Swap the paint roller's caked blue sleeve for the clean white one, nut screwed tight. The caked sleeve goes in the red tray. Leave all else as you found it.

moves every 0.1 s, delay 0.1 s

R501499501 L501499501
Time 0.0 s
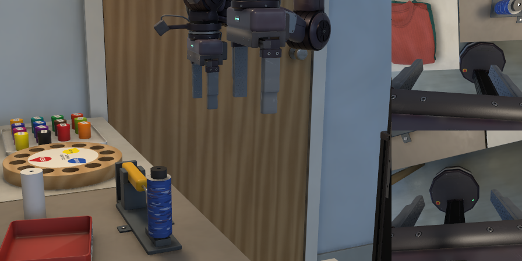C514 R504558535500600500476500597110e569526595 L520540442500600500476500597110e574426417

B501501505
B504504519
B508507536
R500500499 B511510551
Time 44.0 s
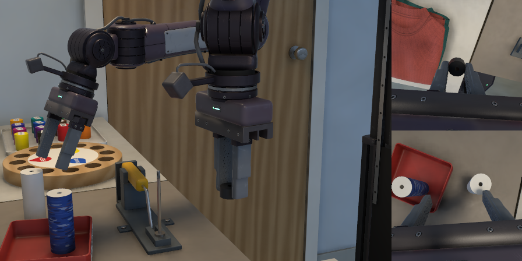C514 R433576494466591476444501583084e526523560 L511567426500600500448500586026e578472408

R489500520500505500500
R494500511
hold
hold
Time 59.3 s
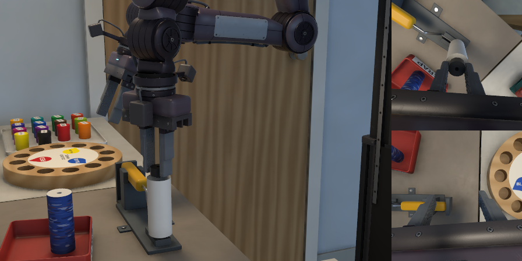C514 R455564526462591481456500590070e557525577 L484574469499600500570500429026e539460444

L502500501500556499500e499501504
L502500501499556499500e498502505
L502500501499556499500e499504504
L502500501499556499500e499504504
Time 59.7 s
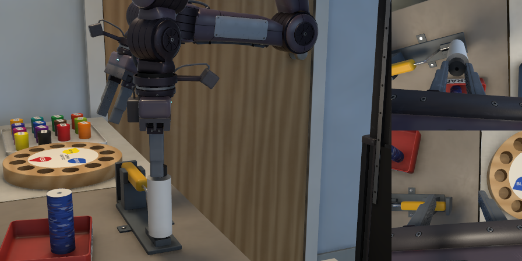C514 R455564526462591481456500590070e557526577 L484574470500600500492500400026e539460444

L502500500500556500500e498501503
L502500500500556500500e499498503
L503500500499556500500e498501503
L503500500499556500500e499502502
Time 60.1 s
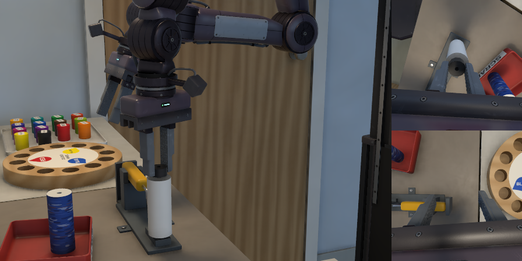C514 R455564526462591481456500590070e557526577 L484575470500600500419500442026e538460444

L503500499500556499500e500501502
L503500499500556499500
L503500499499555500500
L503500500499553500500
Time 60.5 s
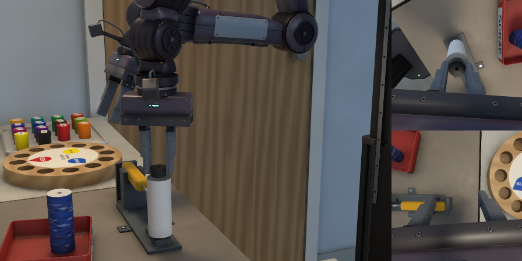C514 R455564526462591481456500590070e557525577 L484575470500600500403500524026e538458445

L502500500500551500513e491484516
L502500499500534499500
L502500500499513499500
L502500500
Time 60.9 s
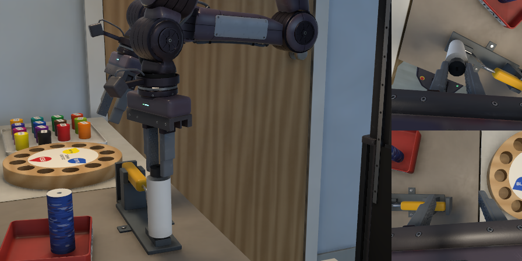C514 R455564526462591481456500590070e557525577 L485575470500600500434500575033e536451450

hold
hold
hold
L501499500500475501500
L501499500500450501500
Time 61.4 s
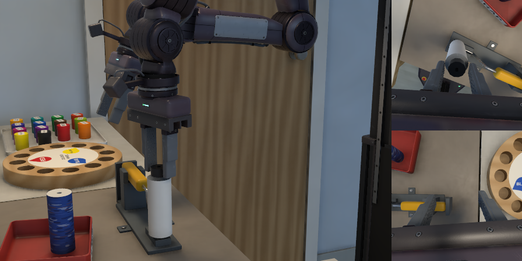C514 R455564526462591481456500590070e557525577 L485575470500600500434500575039e535451450

L502499499500442500500e507522486
L502499499500442500500
L502500499500442500500
L501499500500442501500
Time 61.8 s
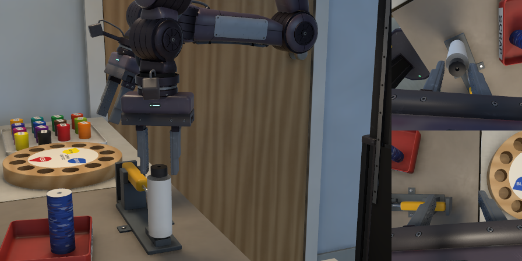C514 R455564526462591481456500590070e557525577 L485575470500600500400500502039e538459444

L502499500500442501500
L502499499500442500500
L501500500500442500500
L501500500500442501500
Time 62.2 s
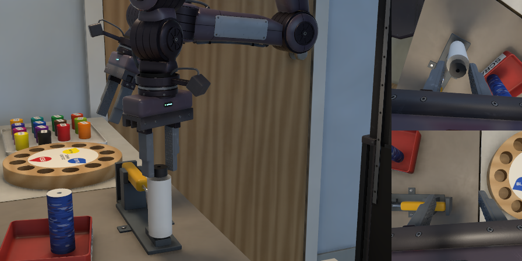C514 R455564526462591481456500590070e557525577 L485575470500600500436500423039e541467441

L501499500500442501500
L501499500500442500500
L501499500500442500500e503511502
L502499501500442500500
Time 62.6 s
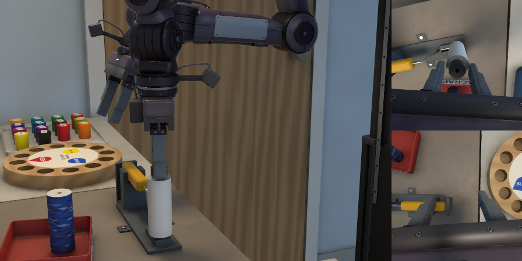C514 R455564526462591481456500590070e557525577 L484575470500600500520500402039e544474440

L502499501500442500500
L501500500500442501500
L501499499500442501500
L502499499500442500500
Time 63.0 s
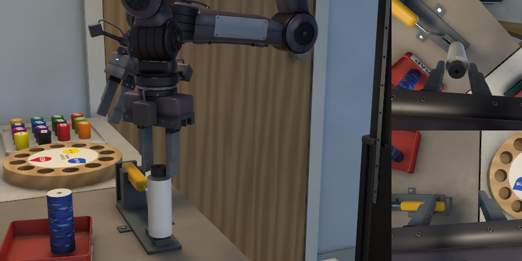C514 R455564526462591481456500590070e557526577 L484575470500600500589500454039e547479439

L501499500500442500500
L501499501500442500500
L501499501500442500500
L502500500500442500500
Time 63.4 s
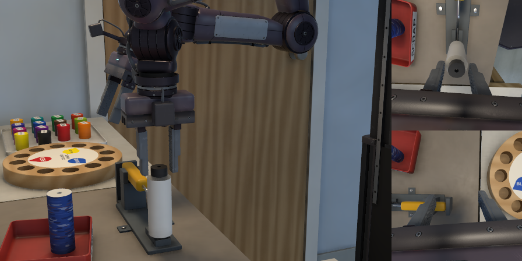C514 R455564526462591481456500590070e557526577 L484574470500600500591500541039e549485440

L502500500500442500500
L502499500500442500500
L501499500500442500500
L501499500500442500500e502506505
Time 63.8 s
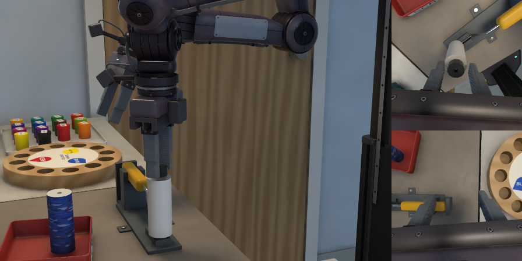C514 R455564526462591481456500590070e557526577 L484574470500600500525500597039e551490442

L501499500500442501500
L501499500500446501461
L502499500500466500500
hold
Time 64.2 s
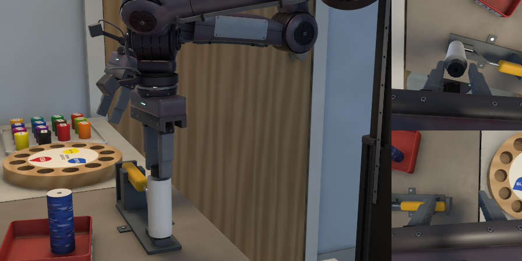C514 R455564526462591481456500590070e557526577 L484574470500600500442500581039e553494444

hold
hold
hold
L501500500500504500500
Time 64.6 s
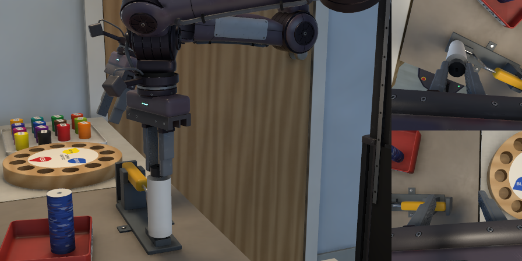C514 R455564526462591481456500590070e557525577 L484574470500600500434500575026e553495445

L501500500500525500500
L502500501500547500500
L502500501500556500500
L501500501500558500500
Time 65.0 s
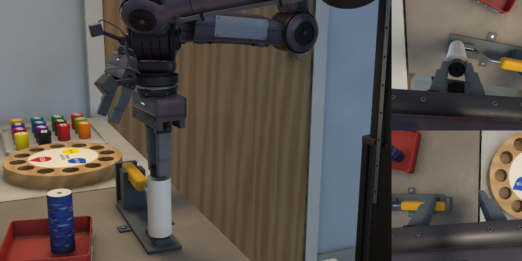C514 R455564526462591481456500590070e557525577 L484574470500600500466500594026e552493444

L501500501500559500500
L501500501500559500500
L502500501499558499500
L502500501499558499500e491485499
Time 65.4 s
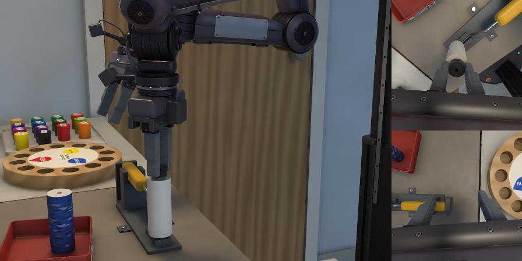C514 R455564526462591481456500590070e557525577 L484574470499600500553500585026e551489441

L501500501500558500500
L501500501500558500500
L501500501500558500500
L501500501500559499500
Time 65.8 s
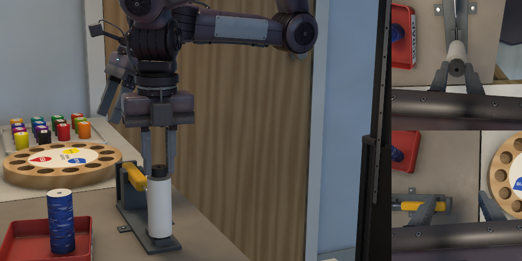C514 R455564526462591481456500590070e557526577 L484574470499600500599501513026e548483440

L502500501500559499500
L502500501500558500500
L502500501500558500500
L502500501499558499500
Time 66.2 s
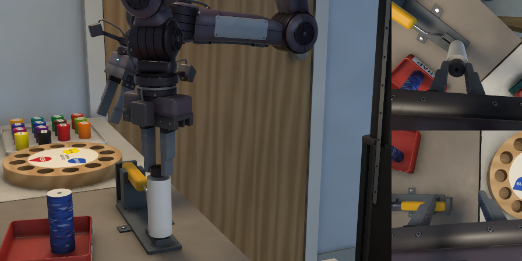C514 R455564526462591481456500590070e557526577 L484574470499600500571501430026e546478439

L502500501499558499500
L502500501499558499500e492484506
L502500501499558500500
L501500500500558500500
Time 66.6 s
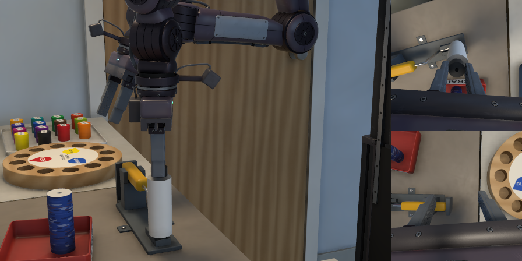C514 R455564526462591481456500590070e557526577 L484575470500600500490500401026e543471440

L501500500500558499500
L501500500499558499500
L502500500500558500500
L502500500500559500500
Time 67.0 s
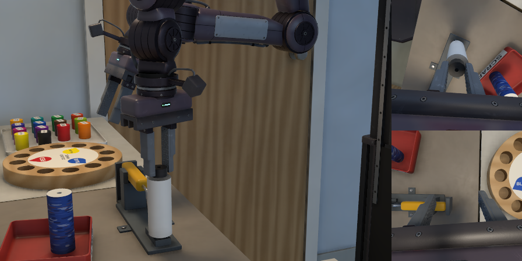C514 R455564526462591481456500590070e557525577 L484575470500600500416500446026e540464442

L502500500500558500500
L502500500499558500500
L501500500499558500500
L501500500499554499513e491484520
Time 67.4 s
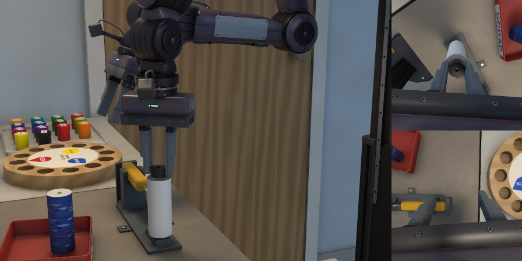C514 R455564526462591481456500590070e557525577 L484575470499600500405499532026e537456446

L502500500499533499500
L502500500500511499500
hold
hold
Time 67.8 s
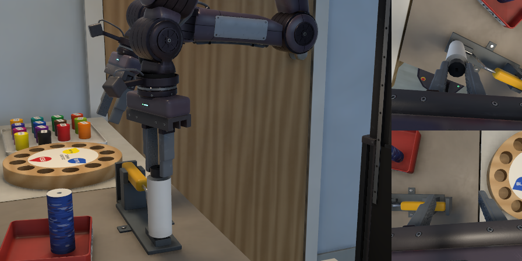C514 R455564526462591481456500590070e557526577 L484575470500600500434500575035e535451450

hold
hold
hold
L501499500499475501500
L501499500500450501500
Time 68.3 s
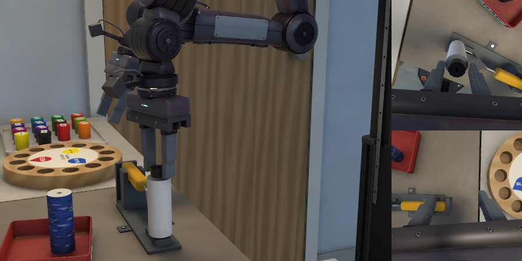C514 R455564526462591481456500590070e557526577 L484575470500600500434500575039e535451450

L501499499500443500500e508522486
L501499499500442500500
L502500500500442500500
L502500500500442500500
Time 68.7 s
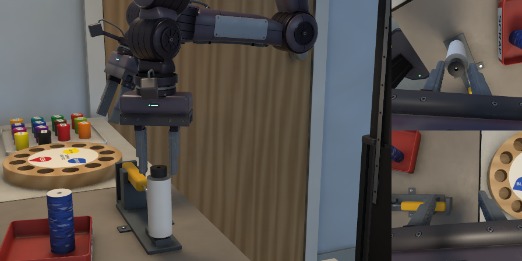C514 R455564526462591481456500590070e557525577 L484575470500600500400500502039e538459444

L502499500500442501500
L502499500500442501500
L502500500500442500500
L501500500500442500500
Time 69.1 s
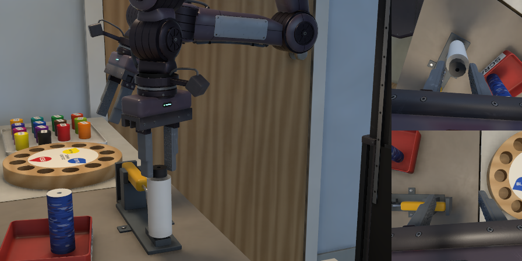C514 R455564526462591481456500590070e557525577 L484575470500600500436500423039e541467441

L501499500500442500500
L501499500500442500500
L502499500500442500500e503511501
L502499500500442500500
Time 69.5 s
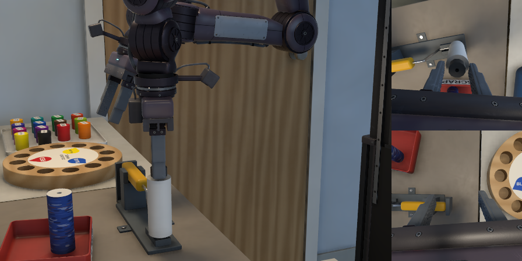C514 R455564526462591481456500590070e557525577 L484575470500600500520500402039e544474440

L501499500499442500500
L501500500499442500500
L502500501500442501500
L502499500500442501500
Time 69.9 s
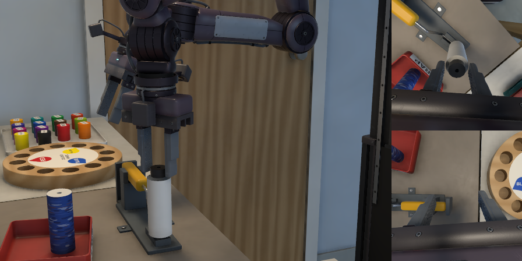C514 R455564526462591481456500590070e557526577 L484575470500600500589500455039e546479440

L501499500500442500500
L502499500500442500500
L502499501500442500500
L502500500500442500500
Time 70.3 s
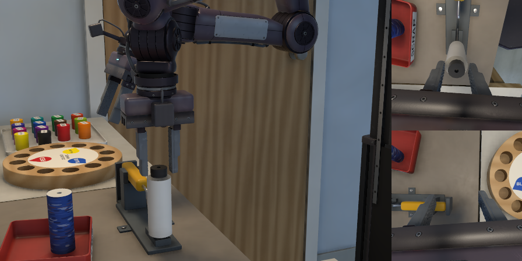C514 R455564526462591481456500590070e557526577 L484575470500600500591500541039e549485441

L501500500500442500500
L501499500500442500500
L501499500500442501500
L502499500500442501500e503507504
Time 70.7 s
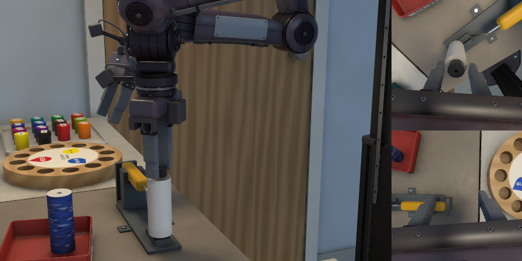C514 R455564526462591481456500590070e557526577 L484575470500600500524500597039e551490443

L502499500500442500500
L501499500500446500461
L502500501500467500500
L502499501500489500500
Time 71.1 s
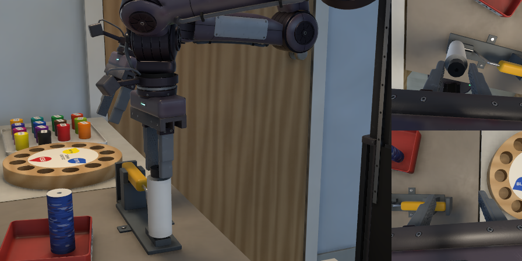C514 R455564526462591481456500590070e557525577 L484575470500600500442500581039e553494445

hold
L501499500
hold
L501499501500504500500
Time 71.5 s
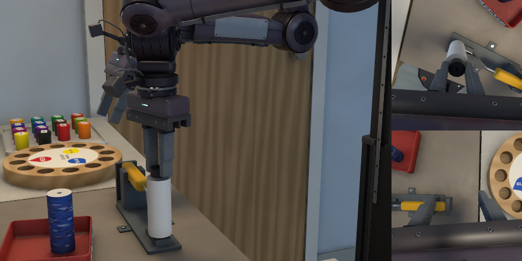C514 R455564526462591481456500590070e557525577 L484575470500600500434500575026e553495445

L501499501500525500500
L501499501500547500500
L501499501500557500500
L501499501500558500500
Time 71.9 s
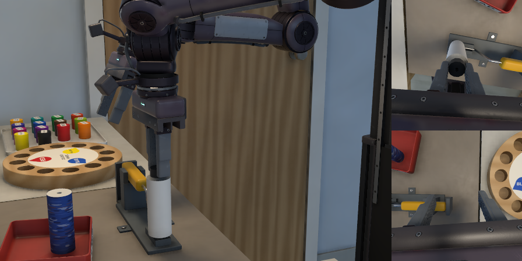C514 R455564526462591481456500590070e557525577 L484575470500600499466501594026e552493444

L501499501500559500500
L501500502500559500500
L501500502500559500500
L501500502500559500500
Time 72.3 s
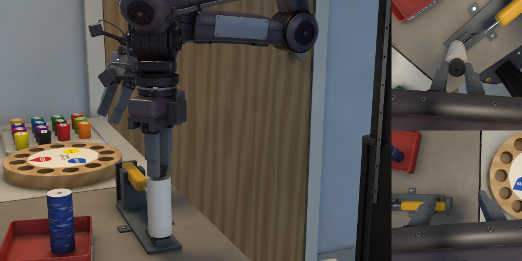C514 R455564526462591481456500590070e557525577 L484575470500600500552500586026e551489442

L501500502500559499500e491485499
L501499502500559499500
L501499503500559500500
L501499503500558500500
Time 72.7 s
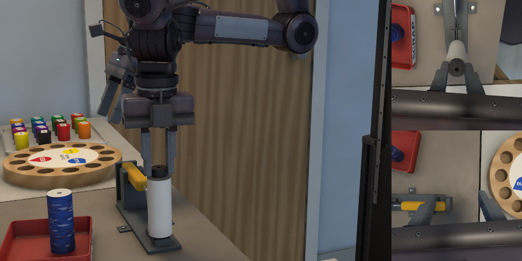C514 R455564526462591481456500590070e557526577 L484575469500600500599500513026e548483440

L502500503500559500500
L502500502500559499500
L502500502499559499500
L502499502499559499500
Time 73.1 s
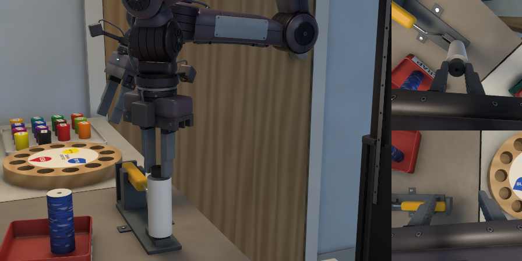C514 R455564526462591481456500590070e557526577 L484575470499600500572501431026e546478439

L502500502500559499500
L502500501500559499500e491483506
L502500501500558500500
L502499501500558500500
